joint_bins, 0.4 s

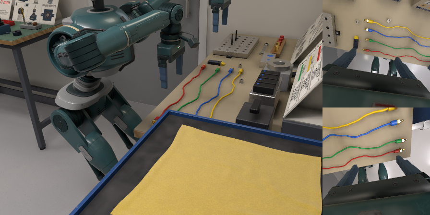R joints 112 40 -90 111 -69 97 -108, 393 -138 126, 0 0 -100, 0 -100 0, 110. L joints 137 41 -115 92 124 -98 45, 443 220 215, 0 0 -100, 0 -100 0, 110. Torso joints 272. Base. Camera 798 -1014 547, -40 78 -48, 90 44 -4

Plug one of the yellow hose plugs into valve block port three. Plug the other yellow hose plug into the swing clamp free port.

128 130 125 126 123 126 142 151 127 130 125 131 124 134 145 159 128 128 128 128
